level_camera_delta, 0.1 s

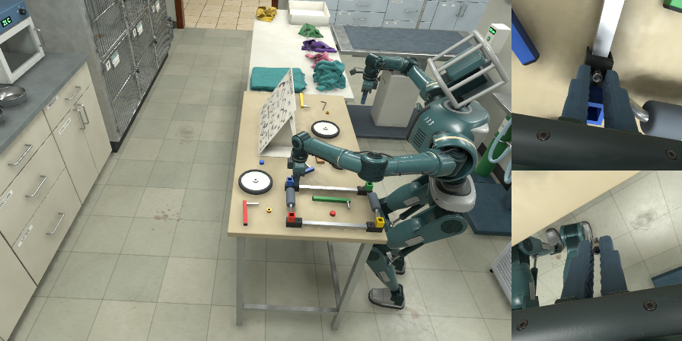R 573 886 1571, 0 100 0, 31 0 95, 8. L 209 1014 1100, 1 100 -3, -3 -3 -100, 14. Base. Camera 1882, 2 66 75, 100 -4 0

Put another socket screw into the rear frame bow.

R500500500500500500492 L500499500500500500509 B500500500
